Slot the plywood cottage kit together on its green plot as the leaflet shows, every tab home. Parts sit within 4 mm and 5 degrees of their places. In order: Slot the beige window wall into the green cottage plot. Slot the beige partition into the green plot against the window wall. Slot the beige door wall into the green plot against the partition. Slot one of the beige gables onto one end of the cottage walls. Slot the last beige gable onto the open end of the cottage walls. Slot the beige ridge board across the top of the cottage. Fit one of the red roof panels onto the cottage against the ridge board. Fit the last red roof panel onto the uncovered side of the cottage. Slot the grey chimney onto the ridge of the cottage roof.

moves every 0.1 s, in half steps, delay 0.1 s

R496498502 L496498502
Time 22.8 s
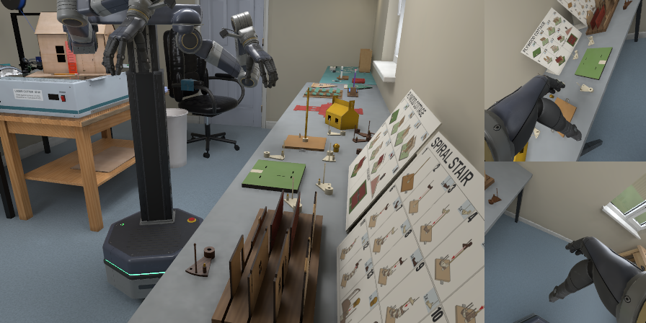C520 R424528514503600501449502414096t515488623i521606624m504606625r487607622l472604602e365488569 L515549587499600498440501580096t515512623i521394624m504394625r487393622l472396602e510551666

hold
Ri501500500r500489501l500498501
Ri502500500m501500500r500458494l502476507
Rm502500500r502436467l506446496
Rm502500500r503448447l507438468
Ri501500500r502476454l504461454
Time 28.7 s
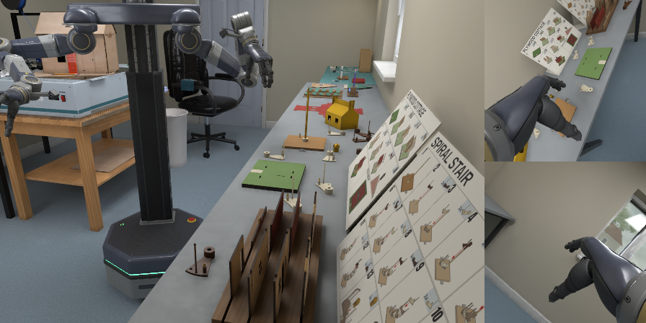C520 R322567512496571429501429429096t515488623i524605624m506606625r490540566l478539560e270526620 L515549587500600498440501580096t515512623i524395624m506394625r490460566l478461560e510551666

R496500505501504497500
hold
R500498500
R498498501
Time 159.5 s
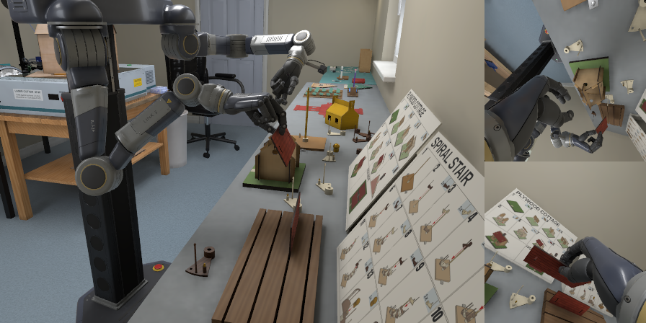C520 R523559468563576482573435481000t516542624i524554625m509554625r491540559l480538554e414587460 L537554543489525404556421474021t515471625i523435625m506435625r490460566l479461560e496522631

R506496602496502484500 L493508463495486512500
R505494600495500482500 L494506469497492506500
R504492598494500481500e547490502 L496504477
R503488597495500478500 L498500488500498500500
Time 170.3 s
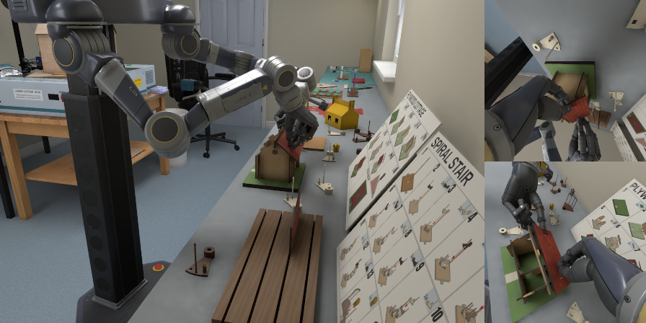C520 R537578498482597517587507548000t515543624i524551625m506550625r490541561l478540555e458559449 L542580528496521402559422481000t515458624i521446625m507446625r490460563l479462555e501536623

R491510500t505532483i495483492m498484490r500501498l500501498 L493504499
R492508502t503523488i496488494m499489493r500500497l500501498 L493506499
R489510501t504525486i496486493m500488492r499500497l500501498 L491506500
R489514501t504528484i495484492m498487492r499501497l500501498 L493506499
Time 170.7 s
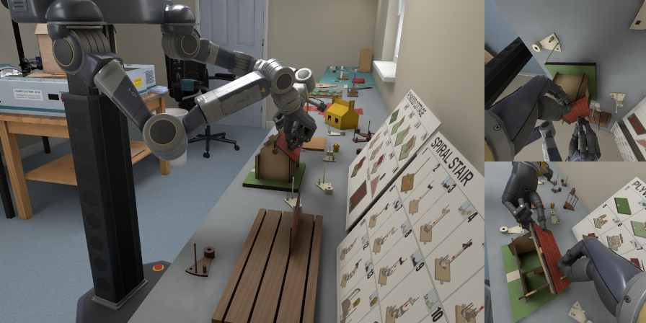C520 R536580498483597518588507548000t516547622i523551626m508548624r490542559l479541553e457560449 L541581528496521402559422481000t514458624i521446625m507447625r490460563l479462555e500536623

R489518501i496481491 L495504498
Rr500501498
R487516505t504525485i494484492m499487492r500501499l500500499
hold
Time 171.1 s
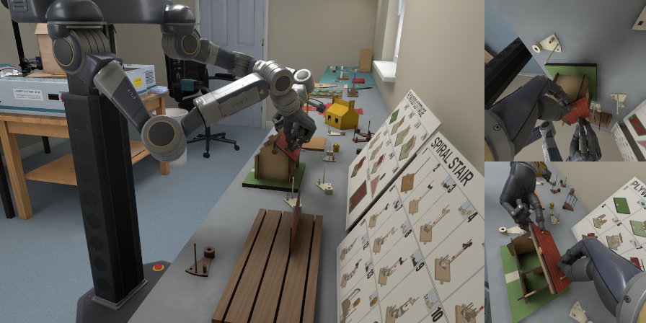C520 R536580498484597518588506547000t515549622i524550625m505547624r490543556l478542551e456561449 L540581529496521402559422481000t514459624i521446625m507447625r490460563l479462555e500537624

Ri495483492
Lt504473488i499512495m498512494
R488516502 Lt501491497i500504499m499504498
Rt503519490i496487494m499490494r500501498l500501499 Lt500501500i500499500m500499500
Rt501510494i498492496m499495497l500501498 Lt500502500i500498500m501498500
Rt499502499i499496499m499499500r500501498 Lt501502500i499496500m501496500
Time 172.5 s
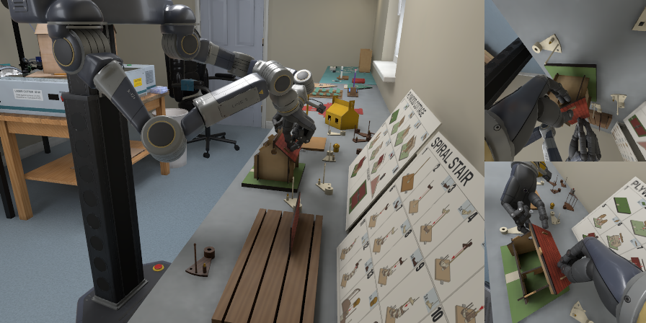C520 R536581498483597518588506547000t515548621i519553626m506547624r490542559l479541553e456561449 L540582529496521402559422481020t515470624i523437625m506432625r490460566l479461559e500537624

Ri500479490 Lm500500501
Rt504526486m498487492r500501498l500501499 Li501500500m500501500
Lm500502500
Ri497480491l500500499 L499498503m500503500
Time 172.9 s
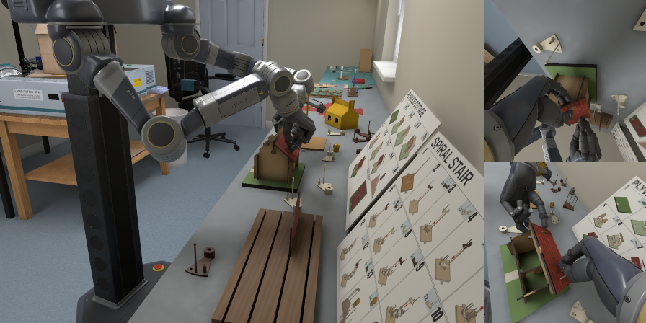C520 R536581498483597518588506547000t516549621i523553626m506547624r490543556l478542551e456561449 L540582529496521402559422481020t515470624i524437625m506432625r490460566l479461559e500537624

L503494519
L508490539m501503500
L511488549e492488514
L510490547e493484513
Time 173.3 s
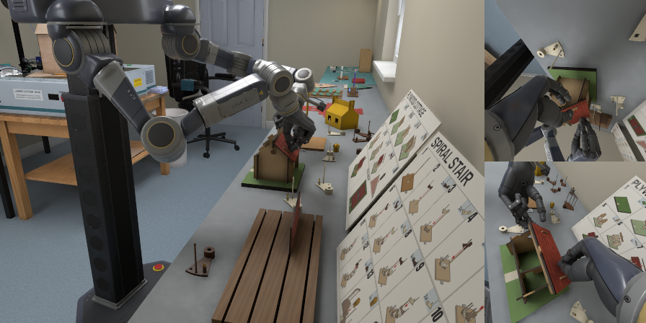C520 R536581498484597518588506547000t516550621i523553626m506547624r490543556l478542551e456561449 L542580536496521402559422481018t515470624i524437625m506436625r490460566l479461559e498535626

L504494528e499496503
Rt502517490i497484493m499491494r499501498l500501499 Le500500500
Rt501509495i499489496m499495497l500501498
Rt499501499i500494498m499499500
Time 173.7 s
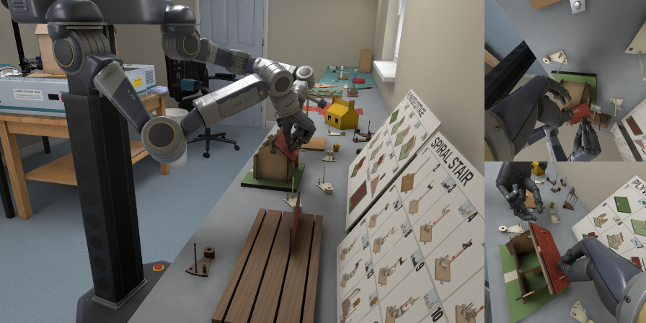C520 R536581498483597518588506547000t517549621i525552626m507548624r490544554l477542550e456561449 L543580539496521402559422481018t515470624i524437625m507436625r490460566l479461559e497534627

Rt497494501i499498500m498502502
Ri499499500m500502502r500499502l501499502
Rr500498504l501498504 Le497530490
Rm500502501r500498505 Le490558482
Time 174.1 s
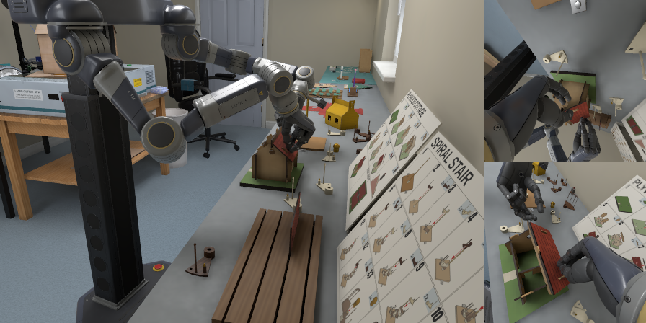C520 R535581498483597518588507547000t515546621i525551626m505547625r490543556l478542551e456561449 L543580539496521402559422481018t515470624i524437625m507436625r490460566l479461559e497537627

Rl501499503 L499500498e488566477
Rt499497500 Le489564472
Rm499503501r500500501l501500502 Le490562469
Le490558465
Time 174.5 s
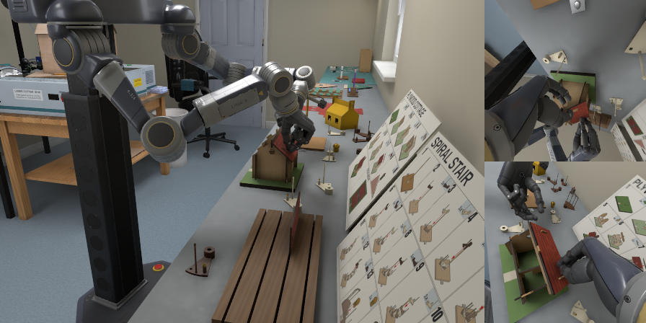C520 R535581498483597518588507547000t516545621i525551626m505547624r490542559l478540554e456561449 L543580539496521402559422481018t515470624i524437625m507436625r490460566l479461559e493551621

Le492554461
Rr500500501 Le493550458
L497498499e496548455
Le497536461
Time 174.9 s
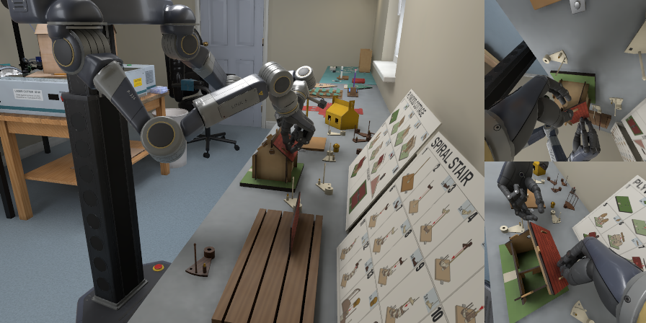C520 R535581498483597518588507547000t515544621i524551626m504550625r490542561l479540555e456561449 L543580539496521402559422481018t515470624i524437625m507436625r490460566l479461559e491563612

hold
Rm501500500
hold
hold
R496498502t500499501 L500496500503504496500
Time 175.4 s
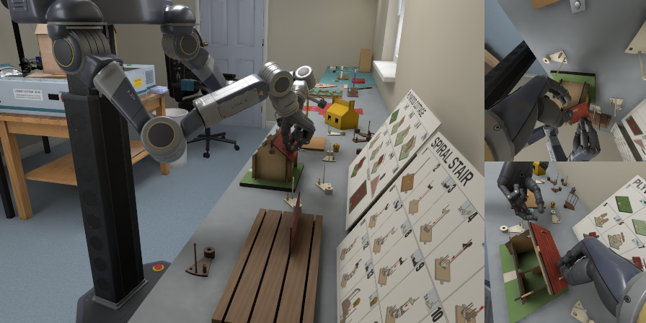C520 R535581498483597518588507547000t515543621i524551626m505550626r490542561l479540555e456561449 L543580539496521402559422481018t515470624i524437625m507436625r490460566l479461559e491565610

R500488500t500496501i501505501m500503500r500499501l500499501 L504494503504508491500e516480509
R508470498500500500500t500490502i501508502m500509501r500500502l501499503 L509490504507514485500e524464519
R515458494500504496500t500487502i500508500m500513501r500500502l501498503 L513486507512518480500e530450522
R510464485498510492500i500510500m501510500r500500502l501499503 L514486508513522477500e531446519
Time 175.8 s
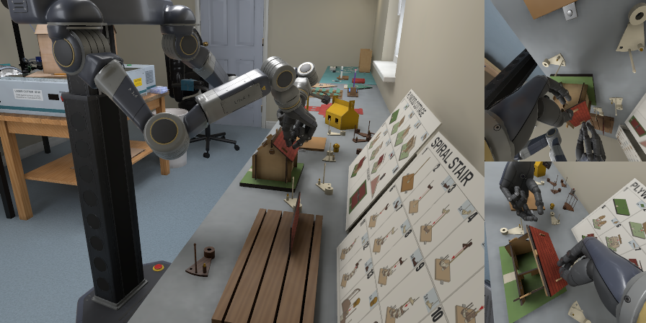C520 R538576498483597518588507547006t515535623i525556627m505558626r490542563l479539557e459558449 L545578541489528404548418471018t515470624i524437625m507436625r490460566l479461559e496558614

R502476474496516489500i500509500r500500502l500500502 L514486508513524474500e530450513
R493492449495522487500i500505499r500500502 L514484508515524473500e528446514
R486502425494524485500 L514484508515522473500e525448512
R483506407494524485500t500500501r500499501 L514486508513522474500e521458505
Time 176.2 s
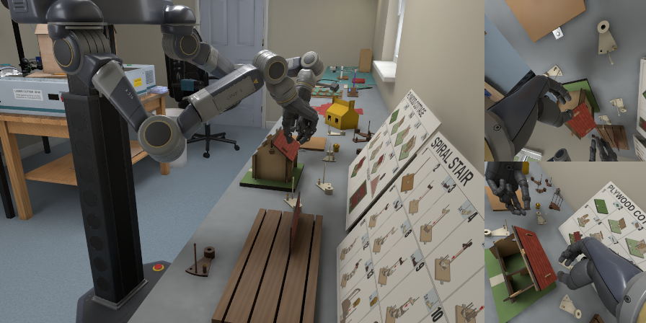C520 R538573487496599515595499532017t515530623i525563626m506563626r490542565l479539559e452562445 L549576543479541411525414455018t515470624i524437625m507436625r490460566l479461559e501546617

R481506399494522485500t500501501i499500500m501499500 L514486508513524474500
R482506396494522485500r500499501 L514484508513524474500
R483508398494522485500 L514484508515522473500
R483508398494524485500 L514486508515522473500
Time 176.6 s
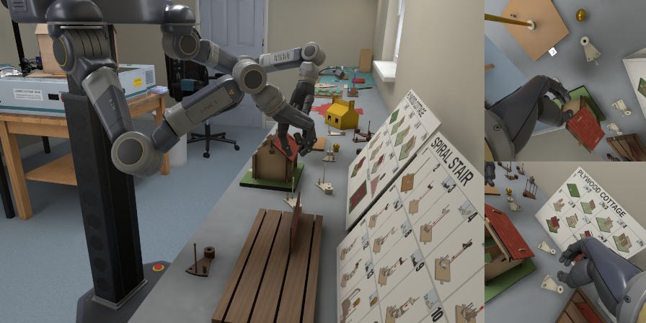C520 R534575464510599511598489516016t515531624i524563626m507562626r490540566l479539559e440569440 L552573545473554421499417444018t515470624i524437625m507436625r490460566l479461559e505539617

R483508398496524484500 L514486508513522474500
R482508400495526482500e450524496 L514486508514522476500
R483510402493528483500 L513484507516524475500
R483512402492528481500 L513484507515524473500
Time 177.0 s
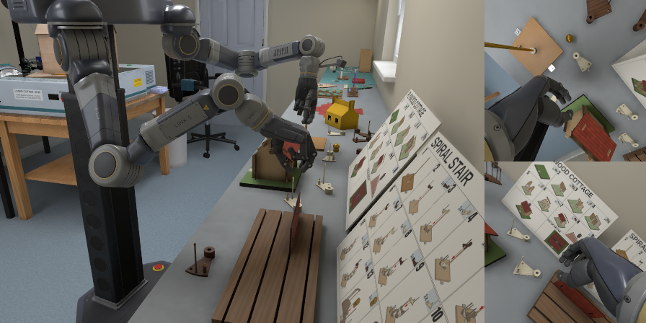C520 R531577441524597503597477496016t515531624i524563626m507562626r490540566l479539559e428575440 L556571548471568433472427438018t515470624i524437625m507436625r490460566l479461559e507534617

R483514407492528481500 L514484508513522474500
R485516419493526483500 L515484510513522474500
R489518433495522487500 L516484512513524474500e500472509
R490520457497514490500 L517482514513524474500e499474510
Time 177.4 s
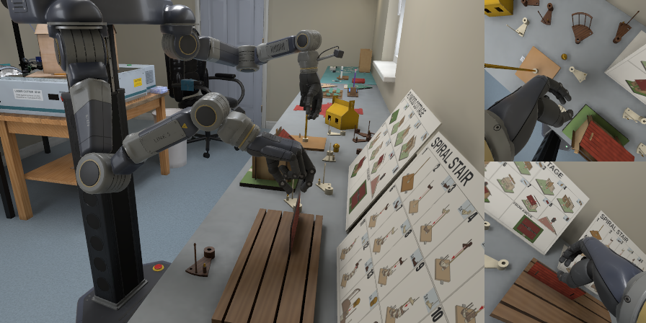C520 R529581422535593493591464479016t515531624i524563626m507562626r490540566l479539559e420580445 L560568550475580445448441438018t515470624i524437625m507436625r490460566l479461559e507529619

R493516479497506495500 L517482514513522474500
R496508493 L517482514513522474500
R499502498500502500500 L518482513515524473500
L517482511515524473500e493498508
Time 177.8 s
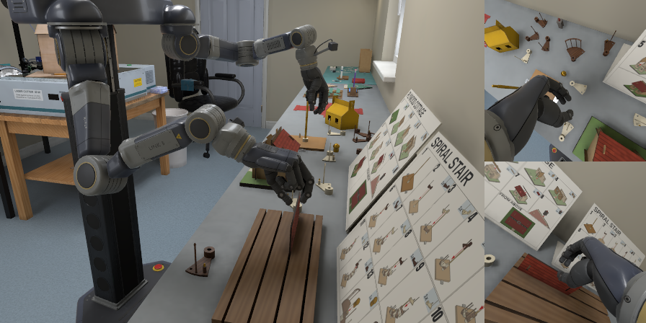C520 R528583419537592490590462477016t515531624i524563626m507562626r490540566l479539559e419581446 L565565554483589458427460444018t515470624i524437625m507436625r490460566l479461559e506525621

L516482512513522474500
L516482512513522474500
L517482514513522474500
L517484514513522474500
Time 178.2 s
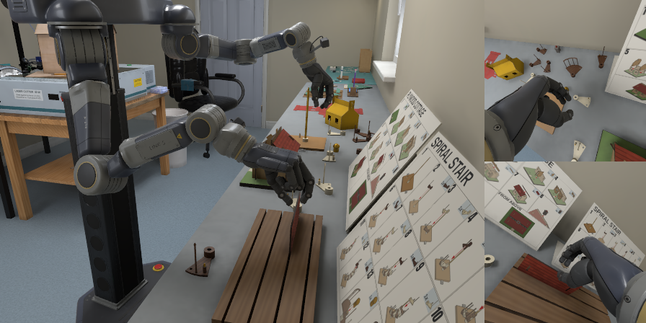C520 R528583419537592490589462477016t515531624i524563626m507562626r490540566l479539559e419581447 L569561557495595470412482456018t515470624i524437625m507436625r490460566l479461559e503524624

L517484514513524474500
L514484513513524474500
L514482513515522473500
L515484515515522473500e482492517
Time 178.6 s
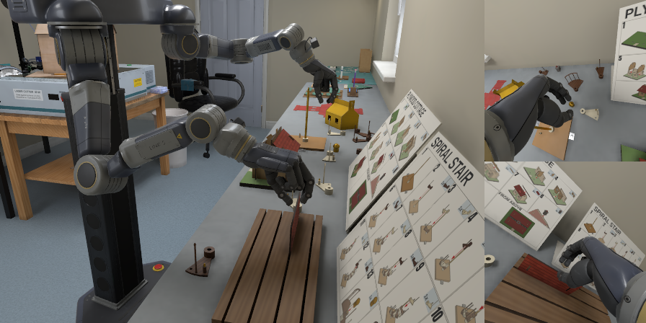C520 R528583420537593490590462477016t515531624i524563626m507562626r490540566l479539559e419581447 L574558561510598480404504472018t515470624i524437625m507436625r490460566l479461559e499524628

L516484512513524474500
L513486511513524474500
L510488510513522474500
L504492507513522474500
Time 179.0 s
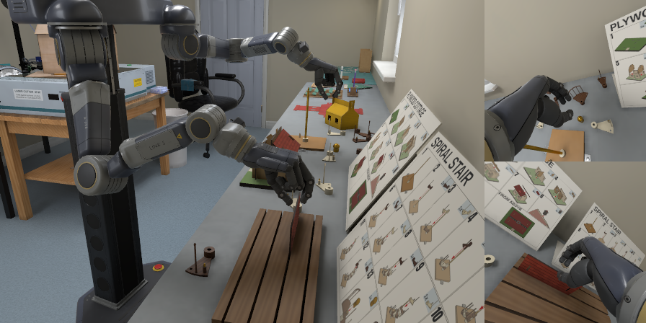C520 R528583420537592490590462477016t515531624i524563626m507562626r490540566l479539559e419581446 L578555563526596487404525491018t515470624i524437625m507436625r490460566l479461559e494524632

L499496503513524474500
L496498502513522474500
L496500500513520477500
L495500498509516484500
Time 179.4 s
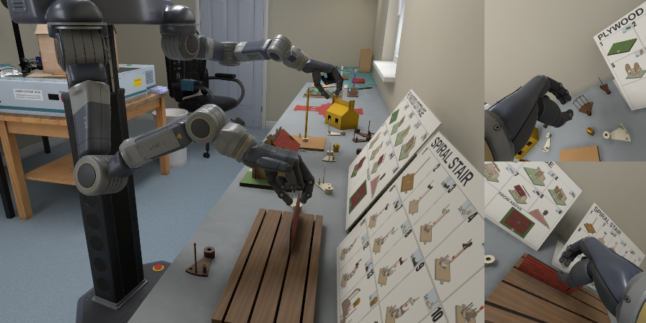C520 R528583420537592490590462477016t515531624i524563626m507562626r490540566l479539559e419581446 L579554564542590491410543511018t515470624i524437625m507436625r490460566l479461559e488528636

L495500498506510490500
L496498497
L497498499499502498500e500494500
hold
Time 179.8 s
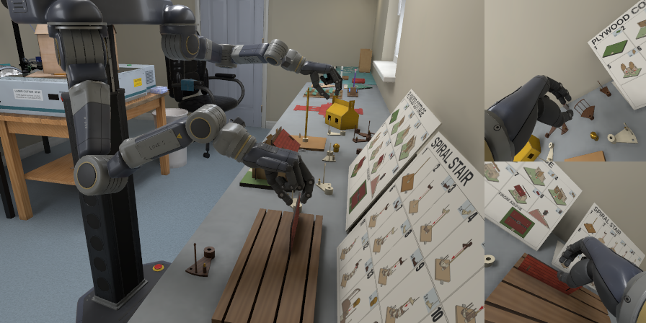C520 R528583419537592490590462477016t515531624i524563626m507562626r490540566l479539559e419581446 L579554564546588491413547516018t515470624i524437625m507436625r490460566l479461559e486529637

L498498501
hold
R497506499
R497514499
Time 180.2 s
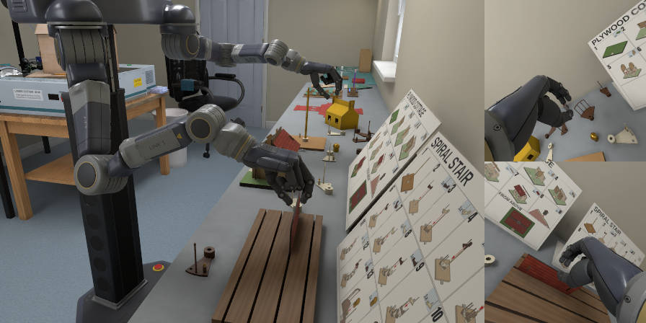C520 R528584420537593490590462477016t515531624i524563626m507562626r490540566l479539559e419581447 L579554564546588491413547516018t515470624i524437625m507436625r490460566l479461559e486529637

R497522499
R497526499
R497526499
R497520499
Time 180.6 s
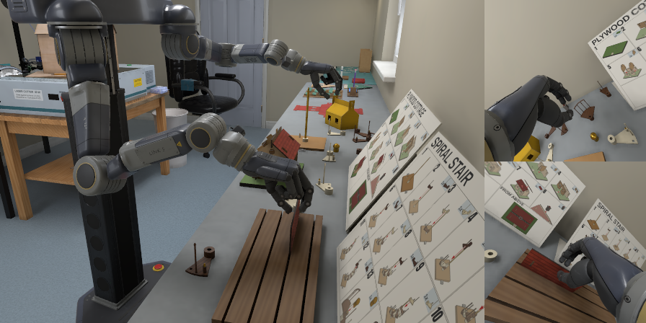C520 R528589419537593490590462477016t515531624i524563626m507562626r490540566l479539559e417583449 L579554564546588491413547516018t515470624i524437625m507436625r490460566l479461559e486529637

R497510499
hold
hold
R498500501t500504500i500495500m500495500
Rt500505500i500494500m500494500
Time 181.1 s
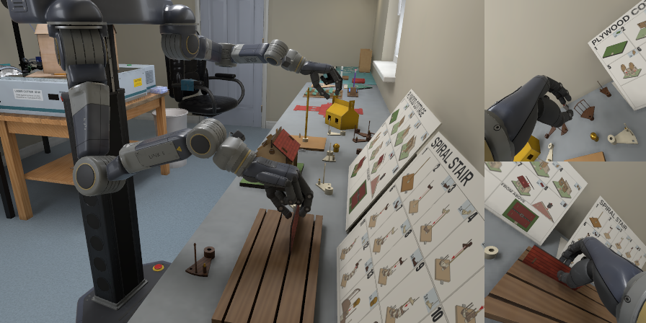C520 R528591419537592490590462477015t515532624i524562626m507561626r490540566l479539559e417583450 L579554564546588491413547516018t515470624i524437625m507436625r490460566l479461559e486529637

Rt500505500i500494500m500494500
Rt500505500i500493500m500494500
Rt500505500i500493500m500494500
Rt500505500
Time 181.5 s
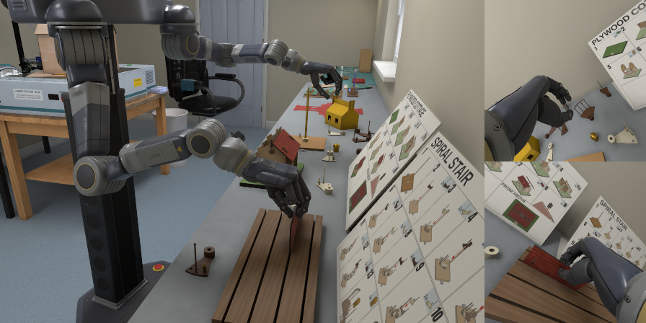C520 R528591420537592490590462477002t515537625i524554626m507554626r490540566l479539559e417583450 L579554564546588491413547516018t515470624i524437625m507436625r490460566l479461559e486529637

Rt501506498i499495498m499496498
Rt502520491i497490495m499491494r500500498l500500498
Rt504532484i496485492m498486491r500500497l501500497
Rt505534482i496484492m498485490
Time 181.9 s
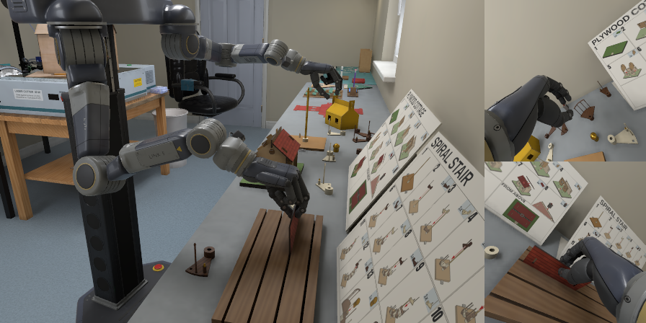C520 R528591419537593490590462477000t515539624i524552625m507552625r490540564l479539558e417583450 L579554564546588491413547516018t515470624i524437625m507436625r490460566l479461559e486529637

Ri495483492m497484491r500500497l501501497
Ri495483492r500500497
Rl500500498
Rm497484490r500500497l500500498
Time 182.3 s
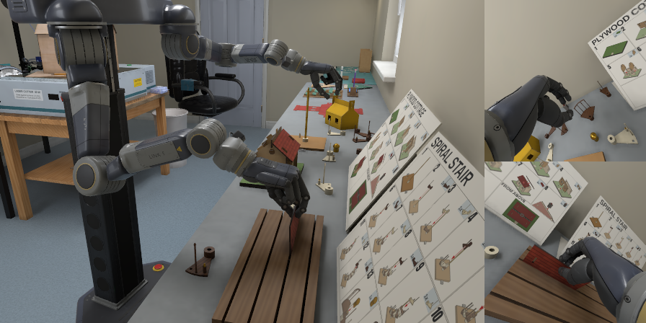C520 R528591419537593490590462477000t516540624i525552625m508552625r490540561l479540555e417583450 L579554564546588491413547516018t515470624i524437625m507436625r490460566l479461559e486529637

hold
Rr500501498l502498500
hold
hold
Rr500500499
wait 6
R497490499
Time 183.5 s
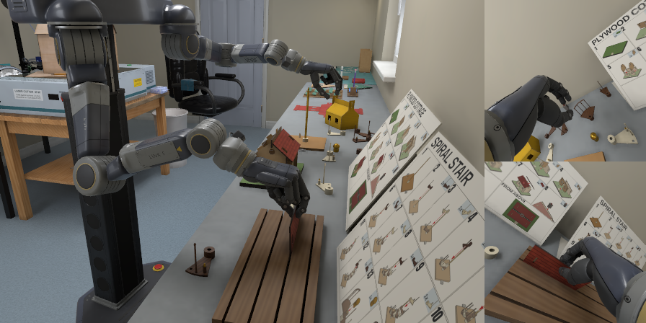C520 R528591419537593490590462477000t515540623i524552626m507552625r490541558l480538554e417583450 L579554564546588491413547516018t515470624i524437625m507436625r490460566l479461559e486529637

R497478499
R499466498
R497460499
R497458499
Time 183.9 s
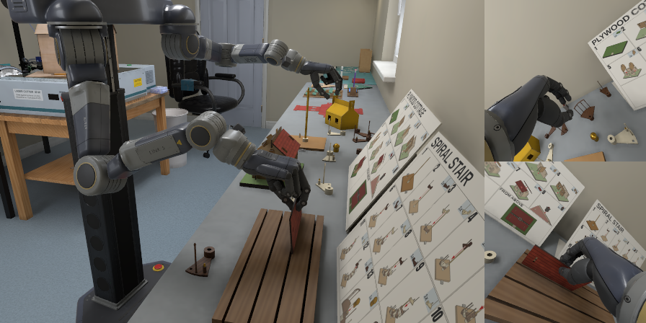C520 R528584419537593490590462477000t515540624i524552625m507552625r490541558l480538554e418582447 L579554564546588491413547516018t515470624i524437625m507436625r490460566l479461559e486529637

R498464501
R498478501
hold
hold
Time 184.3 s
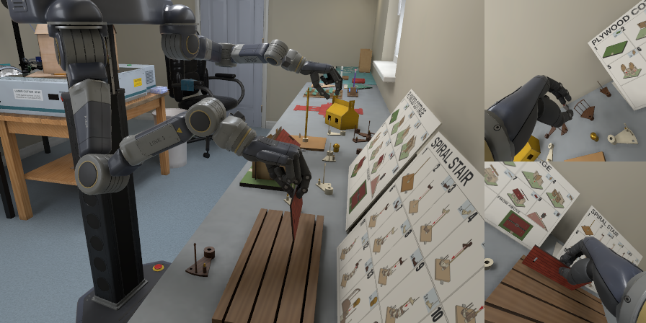C520 R528579420537593491590462477000t515540624i524552625m507552625r490541558l480538554e420580445 L579554564546588491413547516018t515470624i524437625m507436625r490460566l479461559e486529637

hold
R498488508500496500500
R500472521500490500500
R501454538500484500500
R502438554500480500500e519480472
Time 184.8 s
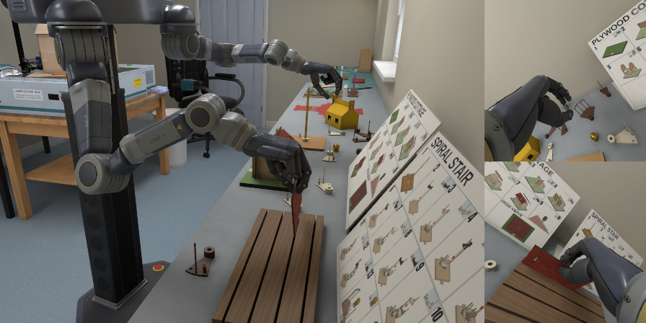C520 R529575423537593492591462481000t515540624i524552625m507552625r490541558l480538554e422579443 L579554564546588491413547516018t515470624i524437625m507436625r490460566l479461559e486529637

R501426561499476498500e526474465
R502424563501476497500e533470468
R502426563502476499500
R501432556500478500500
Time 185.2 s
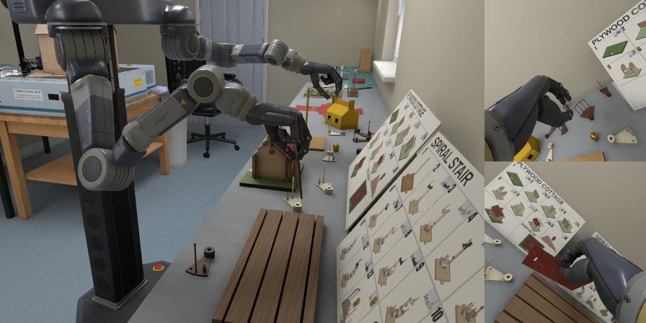C520 R530560437539592499592461498000t515540624i524552625m507552625r490541558l480538554e428572436 L579554564546588491413547516018t515470624i524437625m507436625r490460566l479461559e486529637

R501450543499482498500
R501466527501488497500
R500482512
hold
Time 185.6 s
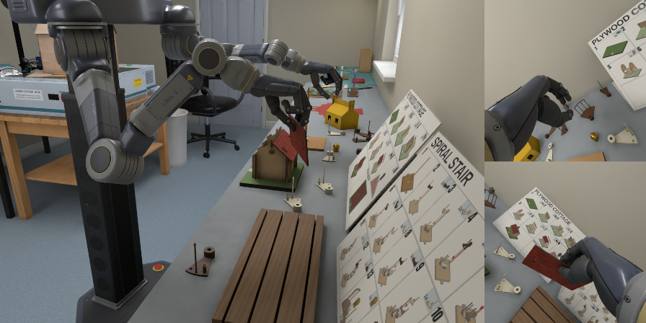C520 R531550445540592503591460509000t515540624i524552625m507552625r490541558l480538554e433568434 L579554564546588491413547516018t515470624i524437625m507436625r490460566l479461559e486529637

R497500499
hold
hold
B498504497
B494512491
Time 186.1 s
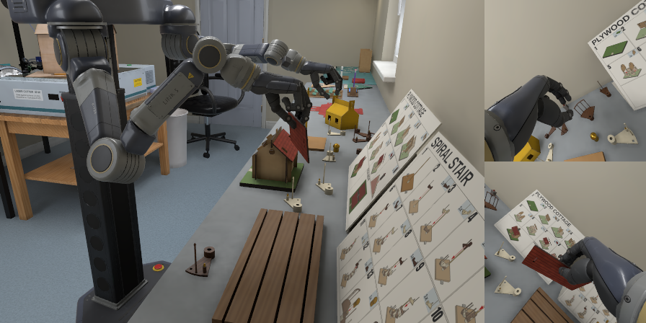C520 R530550445540592503591460508000t515540624i524552625m507552625r490541558l480538554e433568434 L579554564546588491413547516018t515470624i524437625m507436625r490460566l479461559e486529637

B490521484
B487529478
B484537473
B482543468
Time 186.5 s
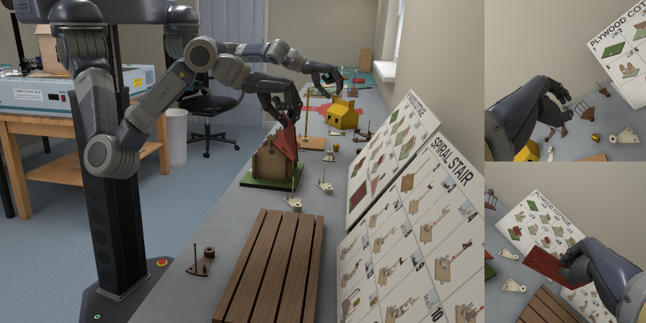C520 R524550451540592501592460502000t515540624i524552625m507552625r490541558l480538554e426569446 L580554566545588488414547522018t515470624i524437625m507436625r490460566l479461559e493529646

B479549463
B477553459
B476557457
B475560455
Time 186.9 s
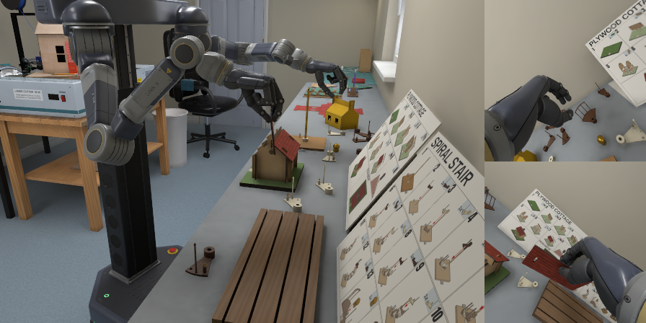C520 R515550463540592496591460491000t515540624i524552625m507552625r490541558l480538554e417568470 L585554570543588482418547532018t515470624i524437625m507436625r490460566l479461559e508529660

B474562453
B474563453
B474562454
B475559455
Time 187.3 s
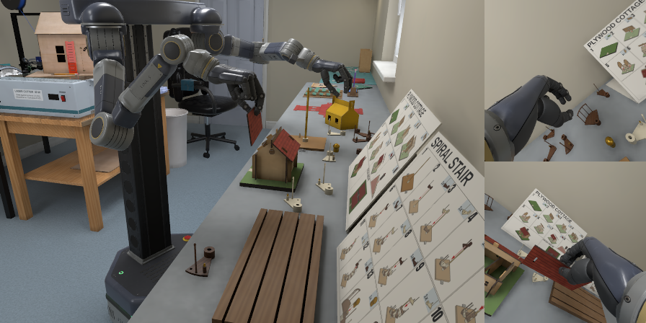C520 R506550479539592490589460478000t515540624i524552625m507552625r490541558l480538554e410568500 L591554575540588476423547544018t515470624i524437625m507436625r490460566l479461559e527529674

B477556457
B478552461
B480546465
B483540470
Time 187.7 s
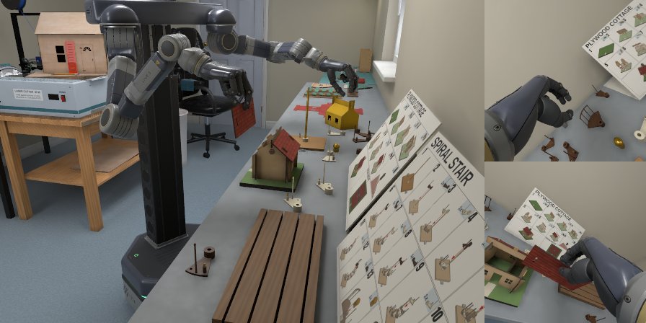C520 R501550492537592485586460467000t515540624i524552625m507552625r490541558l480538554e408568525 L597555577537588471429547553018t515470624i524437625m507436625r490460566l479461559e546529684

B486533475
B488525480
B492517486
B496509493
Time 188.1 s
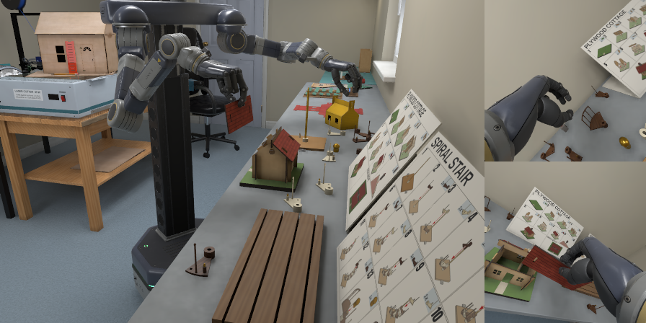C520 R498550500536592483583460461000t515540624i524552625m507552625r490541558l480538554e408569538 L599555578535588469433547557018t515470624i524437625m507436625r490460566l479461559e555529687

hold
hold
hold
hold
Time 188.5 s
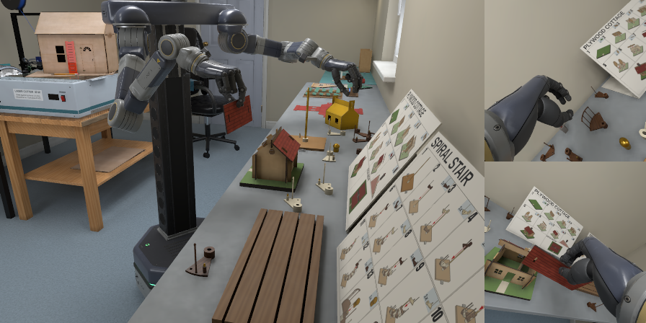C520 R498550499536592483583460461000t515540624i524552625m507552625r490541558l480538554e408569539 L599554577535588469433547558018t515470624i524437625m507436625r490460566l479461559e556529688

hold
hold
hold
hold
